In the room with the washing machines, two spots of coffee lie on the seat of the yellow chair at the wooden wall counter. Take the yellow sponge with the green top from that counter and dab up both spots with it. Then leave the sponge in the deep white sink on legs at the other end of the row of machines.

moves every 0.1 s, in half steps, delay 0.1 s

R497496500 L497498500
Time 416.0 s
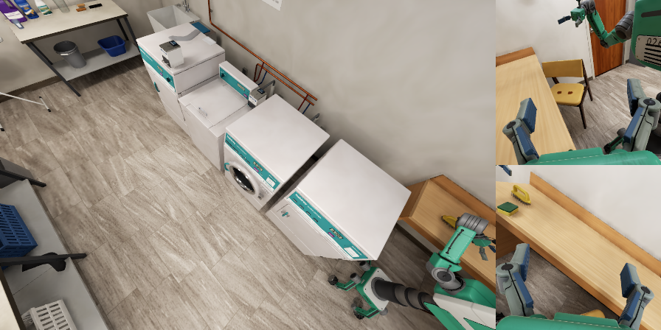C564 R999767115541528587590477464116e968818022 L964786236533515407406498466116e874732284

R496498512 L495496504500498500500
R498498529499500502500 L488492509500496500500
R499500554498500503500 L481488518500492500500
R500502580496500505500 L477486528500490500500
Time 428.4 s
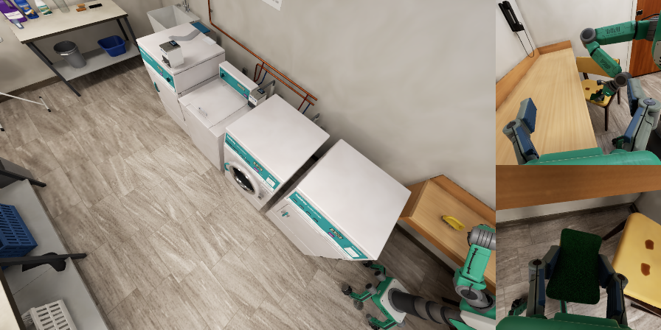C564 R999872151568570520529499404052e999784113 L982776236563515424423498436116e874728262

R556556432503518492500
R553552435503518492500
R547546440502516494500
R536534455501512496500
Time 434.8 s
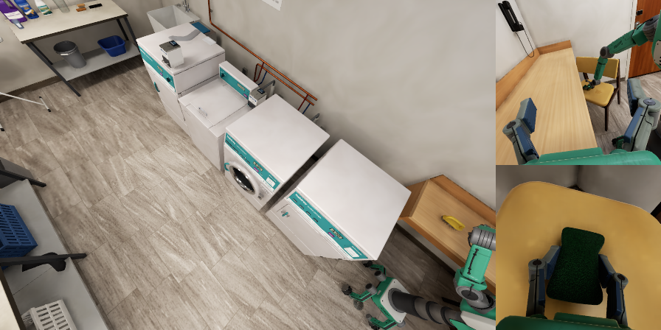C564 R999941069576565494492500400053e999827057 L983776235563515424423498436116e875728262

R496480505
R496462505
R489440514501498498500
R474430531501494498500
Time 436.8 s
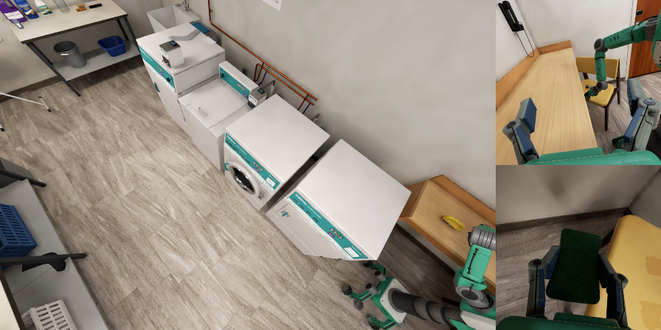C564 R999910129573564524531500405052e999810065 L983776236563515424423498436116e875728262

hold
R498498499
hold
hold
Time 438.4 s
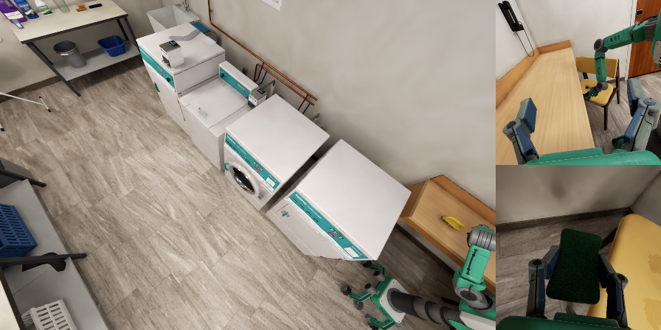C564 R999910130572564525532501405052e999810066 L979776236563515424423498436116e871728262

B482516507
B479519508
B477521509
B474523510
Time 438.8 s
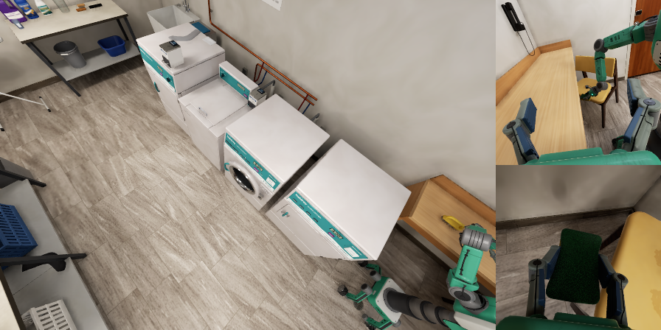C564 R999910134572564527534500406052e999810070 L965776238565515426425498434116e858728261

B472525511
B469528512
B466530513
B464532514
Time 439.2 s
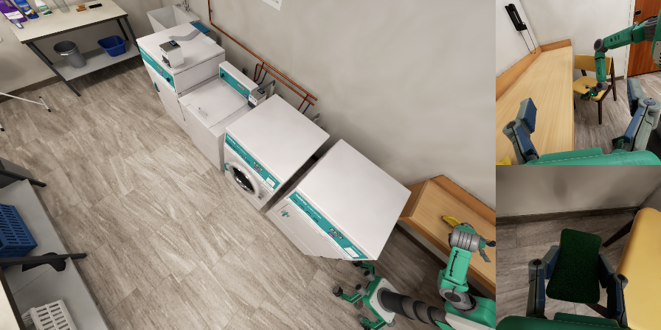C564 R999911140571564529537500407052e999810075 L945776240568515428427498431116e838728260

B461534515
B459536516
B457538517
B455540518
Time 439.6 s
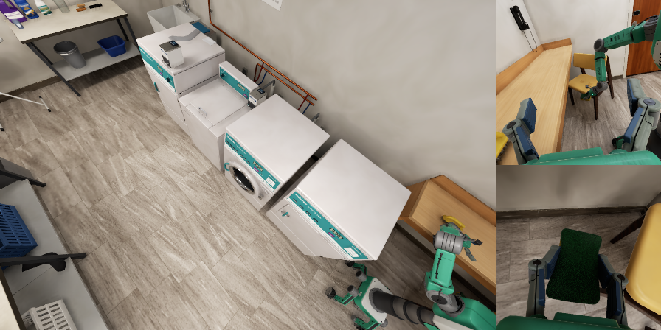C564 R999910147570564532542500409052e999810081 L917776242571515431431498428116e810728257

B454541518
B452543519
B450544519
B448545520
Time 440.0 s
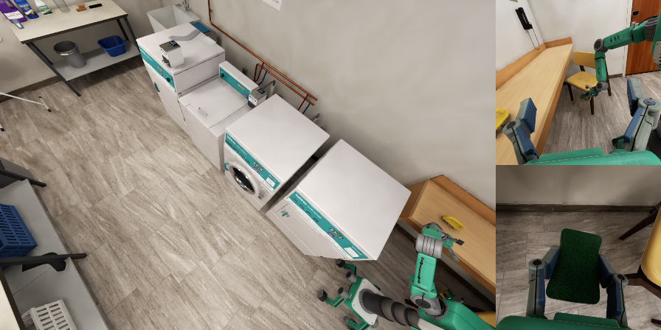C564 R995910154568564536547500412052e991810088 L884776244575515435435498424116e777728252

B447547521
B446548521
B445549521
B444549522
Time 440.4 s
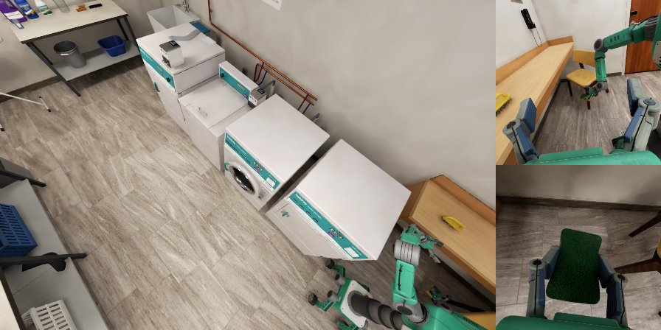C564 R962910160565564540552500415052e963810094 L846776242579515440439498420116e739728244

B443549522
B443549522
B442550523
B443551522
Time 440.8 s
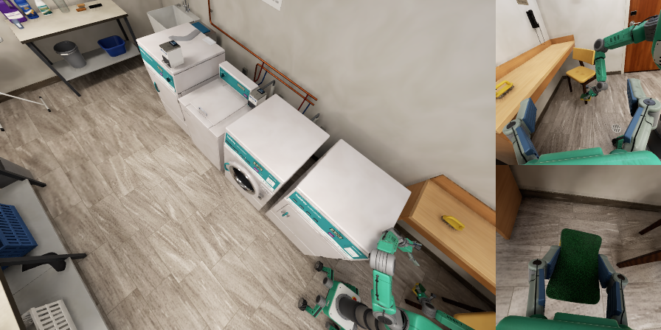C564 R928910164563564544558500418052e933810098 L806776238582515445445498417116e700728233

B442551522
B443550522
B443550523
B443550523
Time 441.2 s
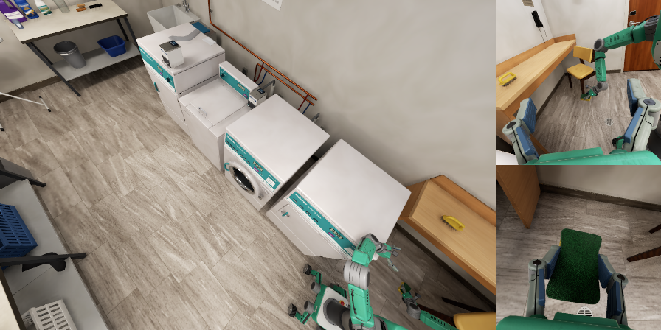C564 R892910165560564548563500422052e902810100 L766776232586515451451498413116e661728220

B443550522
B444549521
B445548521
B447547521
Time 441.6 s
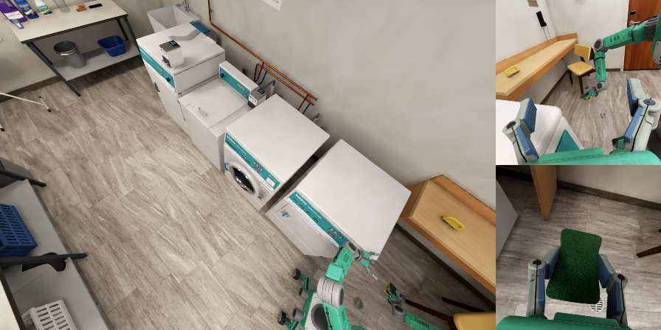C564 R858910165556564552568500427052e872810100 L727776222589515457457498410116e623728203

B448546520
B449545520
B450543520
B452542519
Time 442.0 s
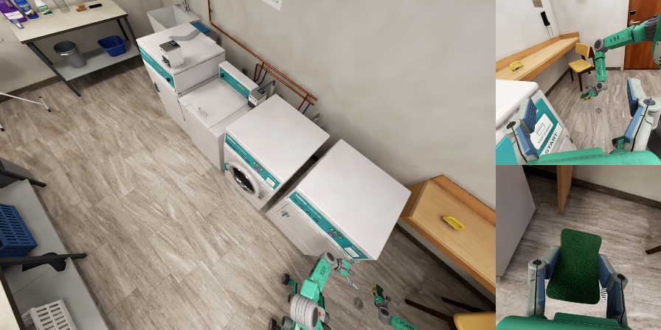C564 R826910162553564556572500431052e843810098 L692776212591515462462498407116e589728186

B454541518
B456539517
B458537516
B460536515
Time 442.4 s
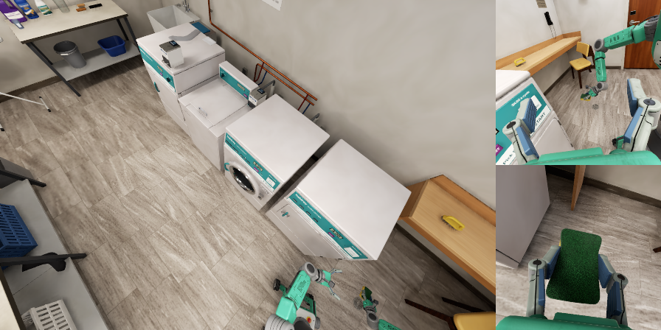C564 R798910158550564558576500435052e819810095 L662776201593515467467498406116e559728169

B462534515
B465531514
B467529513
B470527512
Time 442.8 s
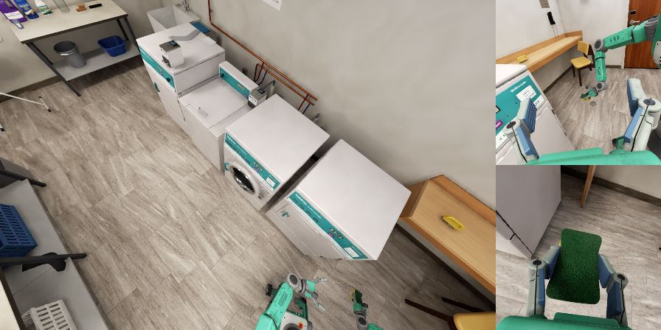C564 R776910154547564560579500438052e798810092 L637776190595515471471498404116e536728154

B473524511
B475522510
B477520508
B481518507
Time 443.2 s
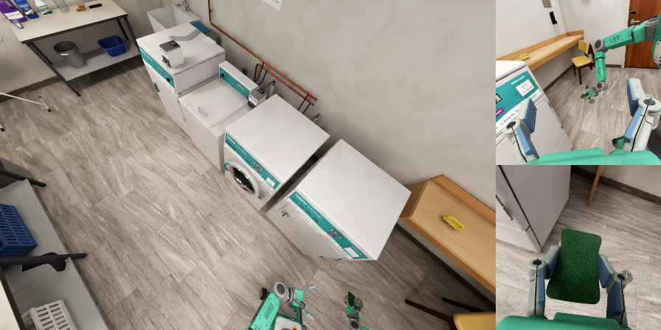C564 R760910150545564562581500441052e784810089 L621776182596515474474498403116e519728142

B484515507
B487512506
B489509504
B492507503
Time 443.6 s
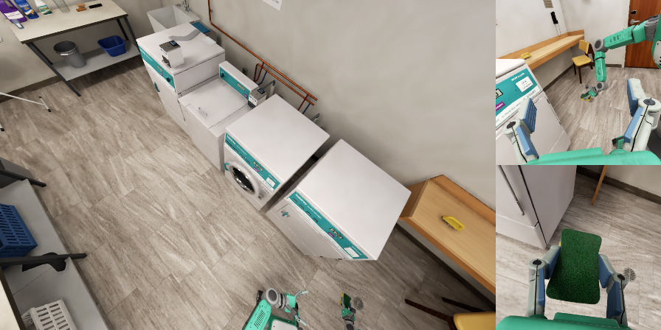C564 R750910148544564563582500442052e775810086 L610776177596515476476498403116e509728134

B496504502
hold
B503503505
B508509512
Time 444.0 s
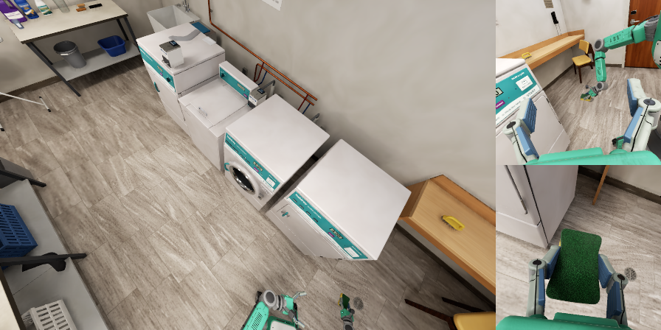C564 R748910147544564563582500443052e772810086 L608776176596515477477498403116e506728132

B514515521
R494494501498500499500 B519521529
B524527538
B528532545
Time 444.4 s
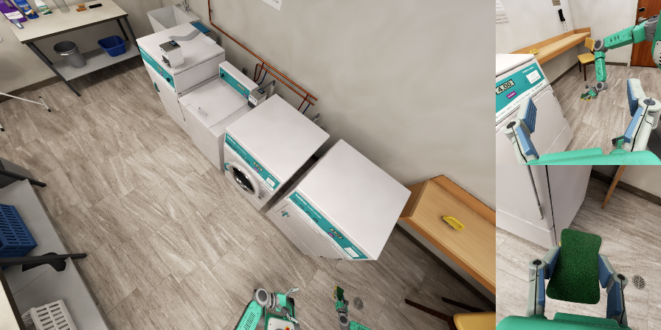C564 R737911164539565566586500449052e766810101 L596776182597515484484498401116e498728132

B532536551
B535540558
B538545564
B541548568
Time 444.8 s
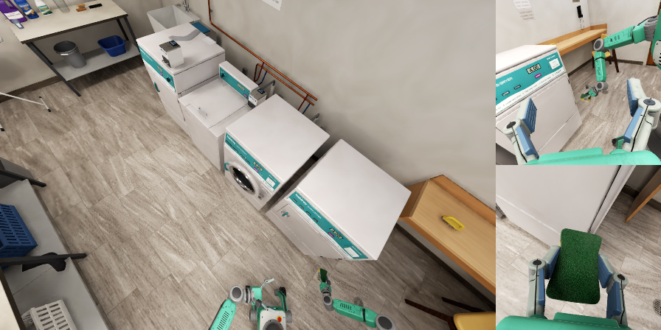C564 R705910198528565571593500464052e746810139 L563776194599515500500498400116e476728128

B544551572
B545553575
B545554576
B546555577
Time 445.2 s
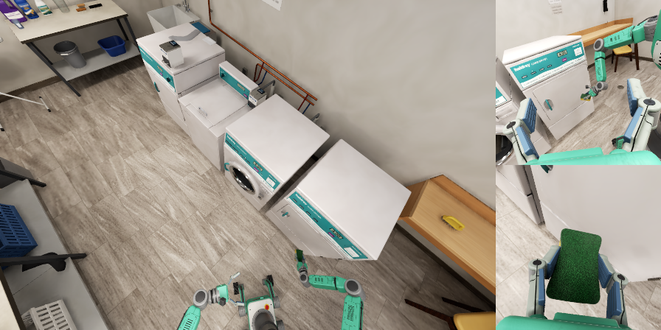C564 R655910236512565575599500485052e709810186 L517776201597515521522498402116e447728118

B546555577
B545554576
B544553575
B543551572
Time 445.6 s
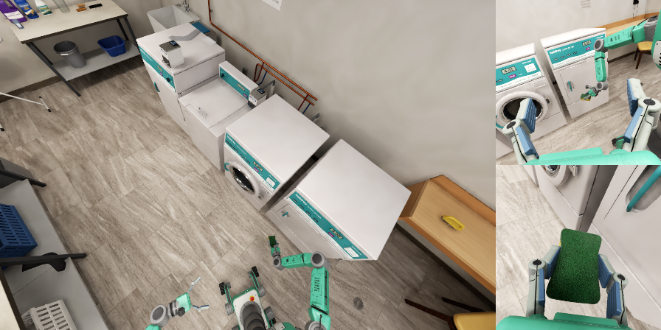C564 R595910263494565576600500508052e658810226 L468776197589515543543498410116e420728100

B541548568
B538544562
B534540557
B531536551
